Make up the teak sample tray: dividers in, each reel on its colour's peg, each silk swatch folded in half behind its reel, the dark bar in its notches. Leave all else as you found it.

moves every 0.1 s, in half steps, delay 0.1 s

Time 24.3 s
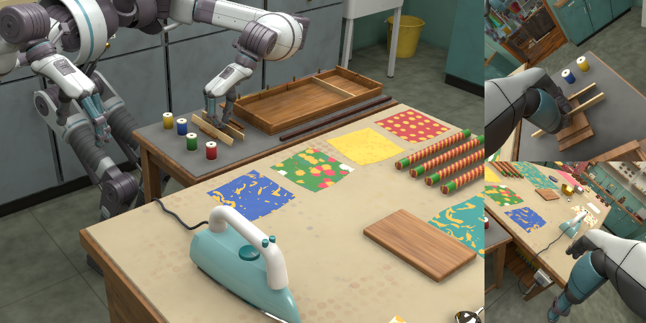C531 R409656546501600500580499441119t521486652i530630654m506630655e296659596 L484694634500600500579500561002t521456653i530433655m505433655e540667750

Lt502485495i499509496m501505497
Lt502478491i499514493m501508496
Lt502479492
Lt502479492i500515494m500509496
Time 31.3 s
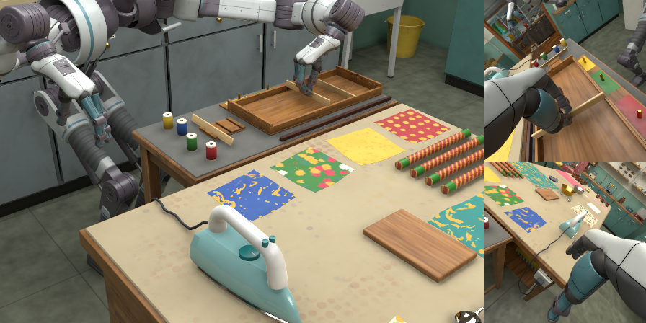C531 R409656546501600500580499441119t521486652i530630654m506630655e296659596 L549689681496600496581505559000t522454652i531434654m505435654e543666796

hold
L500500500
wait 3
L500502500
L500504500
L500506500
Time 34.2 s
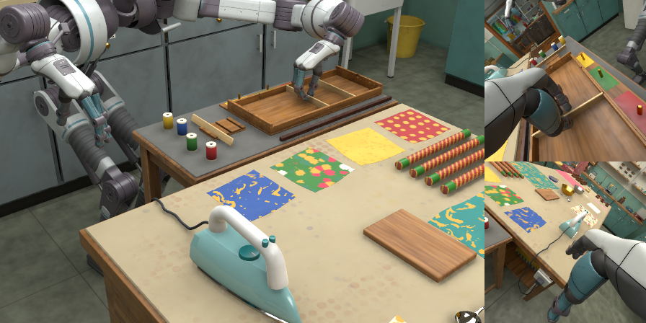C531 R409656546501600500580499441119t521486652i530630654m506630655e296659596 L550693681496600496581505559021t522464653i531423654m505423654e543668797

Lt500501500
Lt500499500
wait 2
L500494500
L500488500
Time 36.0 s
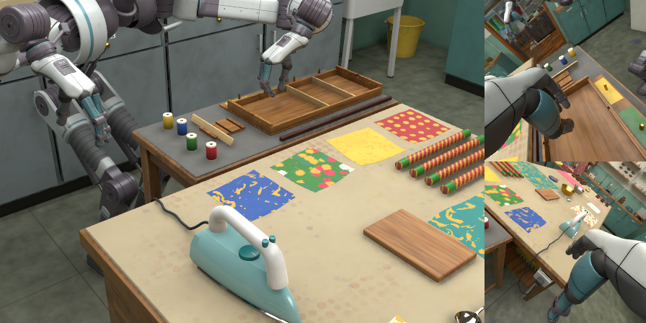C531 R409656546501600500580499441119t521486652i530630654m506630655e296659596 L519681659499600499580502560025t522465653i530420655m505419654e545662778

L415494438
L412496439501498498500
L415496438e494490433
L415500438e490490430
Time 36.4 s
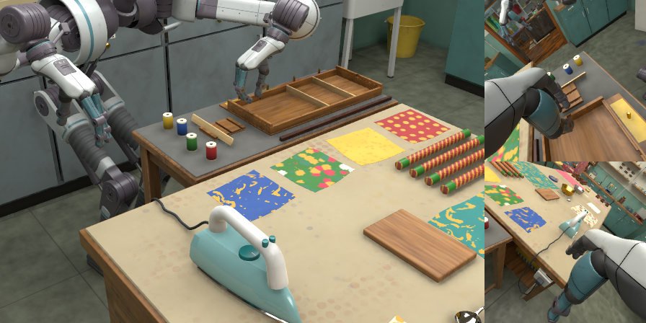C531 R409656546501600500580499441119t521486652i530630654m506630655e296658596 L502680646500600500579500561025t522465653i530420655m505419654e544661764

L417508438500500500500e489496429
L416516440e485504428
L423524444e484508436
L433526452e484510445
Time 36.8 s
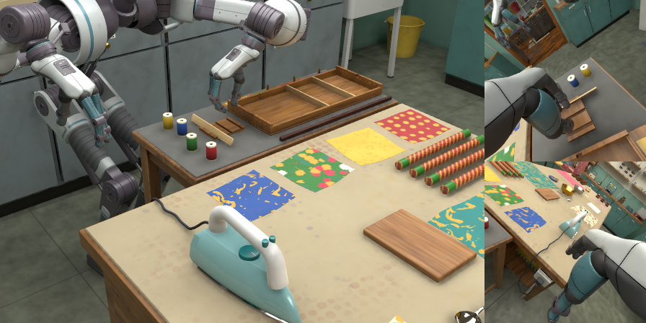C531 R409656546501600500580499441119t521486652i530630654m506630655e296658596 L485683634500600501579500561025t522465653i530420655m505419654e541661749

L451528464e487514460
L466526475e489514474
L481528486
L492528493
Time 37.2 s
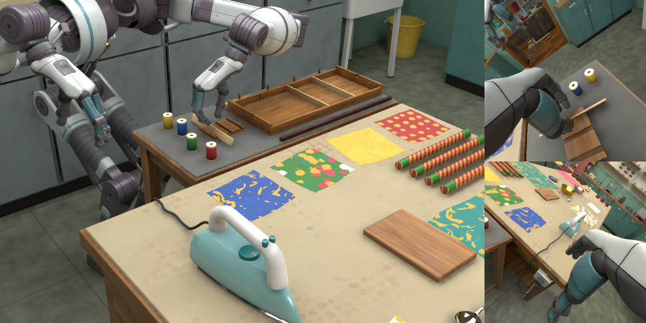C531 R409656546501600500580499441119t521486652i530630654m506630655e296659596 L477688628500600500579500561025t522465653i530420655m505419654e538663742

L496528499
L498522499
L500516500
L500510500
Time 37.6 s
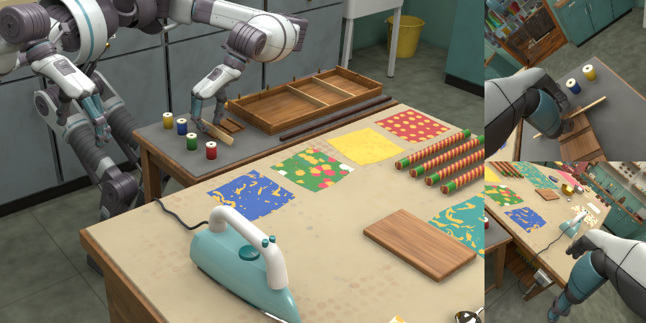C531 R409656546501600500580499441119t521486652i530630654m506630655e296659596 L476693628500600500579500561025t522465653i530420655m505419654e538666742

hold
hold
hold
Lt499498501i500504500m501503500
Lt499496501i500505500m501505500
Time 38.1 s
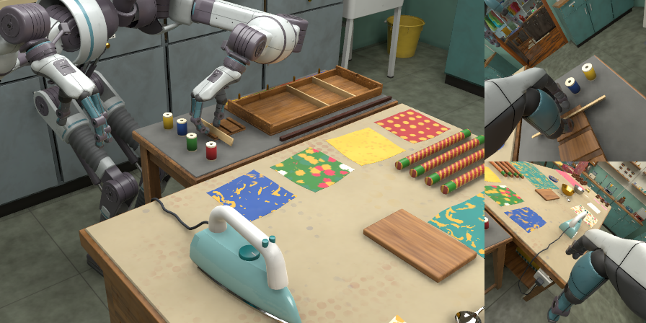C531 R409656546501600500580499441119t521486652i530630654m506630655e296659596 L476694628500600500579500561024t522465653i530421655m505420654e538667742

Li500505500
Lt500494500i500506500m500505500
Lt500494500i500506500m500505500
Lt500494500i500506500m500505500
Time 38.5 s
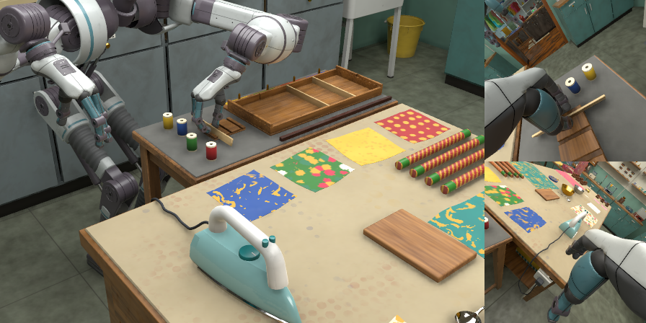C531 R409656546501600500580499441119t521486652i530630654m506630655e296659596 L476694628500600500579500561011t521458654i530428655m506426654e538667742

Lt500494500i500506500m500505500
Lt500494500i500506500m500505500
Lt500499499i500502499m500505500
Lt500497499i500503499m500502500
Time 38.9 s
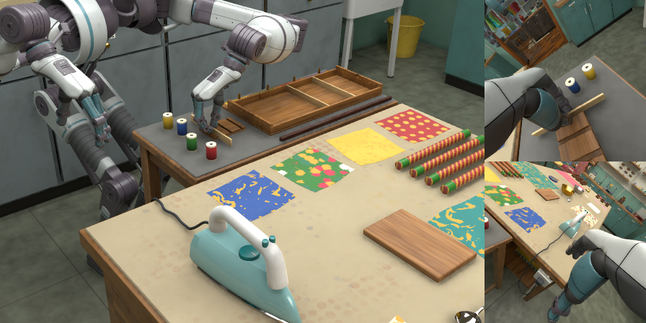C531 R409656546501600500580499441119t521486652i530630654m506630655e296659596 L476693628500600500579500561002t521455654i530433656m506432655e538666742

Lt501488496i500508497m500502498
Lt502479493i499513495m500504497
Lt503474490i499517493m500506496
Lm500507497
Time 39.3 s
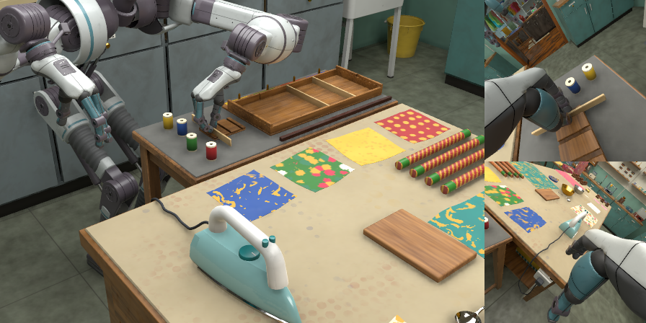C531 R409656546501600500580499441119t521486652i530630654m506630655e296659596 L476694628500600500579500561000t521453653i530434655m506432654e538667742

hold
Lt503476491
Li499517493
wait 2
L500498500
L500496500
L500492500
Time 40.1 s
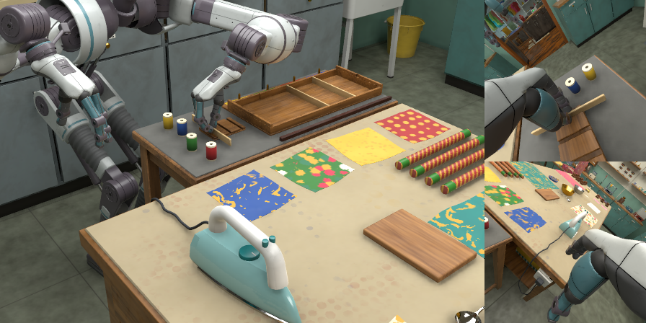C531 R409656546501600500580499441119t521486652i530630654m506630655e296659596 L476693628500600500579500561000t521453653i530434655m505432654e538666742

L500486500
L500482500
L502478501
L502472501
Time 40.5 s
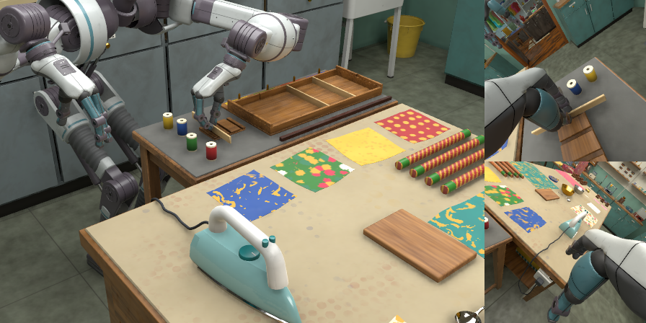C531 R409656546501600500580499441119t521486652i530630654m506630655e296659596 L476690628500600500579500561000t521453653i530434655m505432654e538665742

L503466503e503476499
L503464503e504476501
L504468501e503478499
L502478501
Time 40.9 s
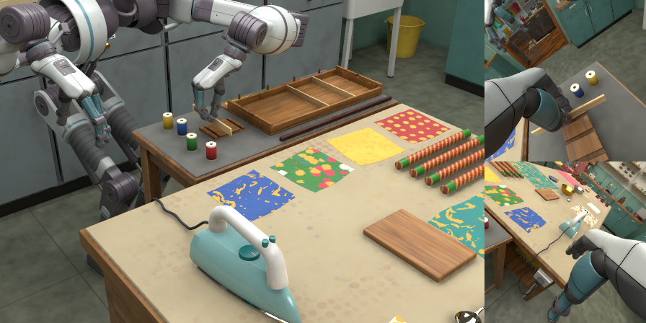C531 R409656546501600500580499441119t521486652i530630654m506630655e296659596 L477684628500600500579500561000t521453653i530434655m505432654e539661742

L500486500
L500494500
hold
hold
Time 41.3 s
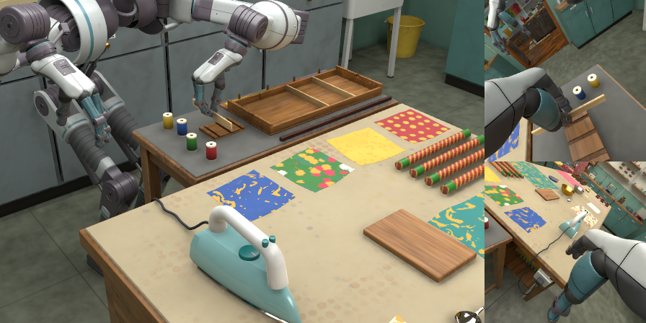C531 R409656546501600500580499441119t521486652i530630654m506630655e296659596 L477681628500600500579500561000t521453653i530434655m505432654e539659741

hold
L508500507
L519498514
L538496527
L555496538499498502500
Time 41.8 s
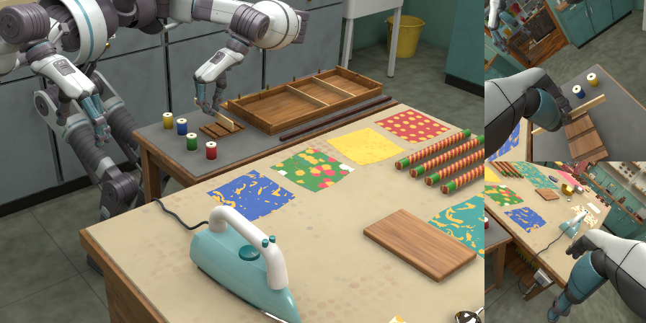C531 R409656546501600500580499441119t521486652i530630654m506630655e296659596 L479681630500600500579500561000t521453653i530434655m505432654e540660745

L570496549e517506566
L579496554499498502500e517502572
L581498557e515504574
L581500557499500502500e511506571
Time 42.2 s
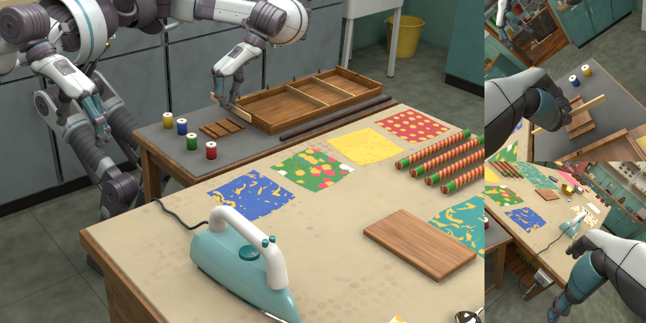C531 R409656546501600500580499441119t521486652i530630654m506630655e296659596 L494680640499600499578502562000t521453653i530434655m505432654e543661759

L581502557e509508572
L583504557500498500500e506506567
L579506554500498500500e504504562
L572506550e503504558
